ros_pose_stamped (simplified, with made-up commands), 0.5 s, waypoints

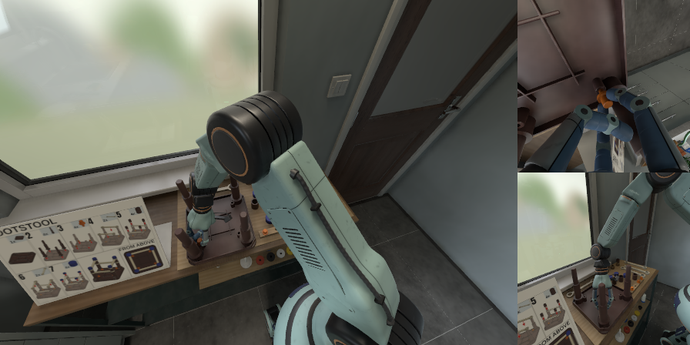R 347 320 84, -26 27 -93, -65 66 38, 23, tips 0 29 102, 13 5 149, -14 7 150. Base. Camera 44 187 743, 63 -19 -75, -29 -96 0
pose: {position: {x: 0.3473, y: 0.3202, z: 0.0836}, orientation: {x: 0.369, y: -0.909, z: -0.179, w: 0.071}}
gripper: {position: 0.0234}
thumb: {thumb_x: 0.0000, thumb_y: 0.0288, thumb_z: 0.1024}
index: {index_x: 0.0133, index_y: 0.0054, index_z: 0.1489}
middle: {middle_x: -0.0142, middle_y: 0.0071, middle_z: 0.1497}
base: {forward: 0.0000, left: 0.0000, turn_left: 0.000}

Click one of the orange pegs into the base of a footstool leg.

pose: {position: {x: 0.3476, y: 0.3191, z: 0.0664}, orientation: {x: 0.369, y: -0.909, z: -0.179, w: 0.071}}
gripper: {position: 0.0087}
thumb: {thumb_x: 0.0000, thumb_y: 0.0287, thumb_z: 0.1025}
index: {index_x: 0.0080, index_y: 0.0041, index_z: 0.1468}
middle: {middle_x: -0.0083, middle_y: 0.0062, middle_z: 0.1477}
base: {forward: -0.0002, left: 0.0001, turn_left: 0.000}
